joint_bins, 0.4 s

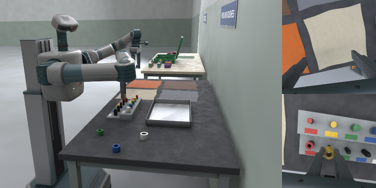R joints 93 5 -83 117 95 -96 113, 405 80 76, 0 -1 -100, 0 -100 1, 28. L joints 111 77 -84 122 109 -110 44, 423 435 190, 0 0 -100, -9 -100 0, 128. Torso joints 562. Base. Camera 800 -1440 534, -17 95 -28, 98 18 -1

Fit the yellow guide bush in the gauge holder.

128 128 128 129 128 128 128 35 128 128 128 128 128 128 128 255 128 128 128 128
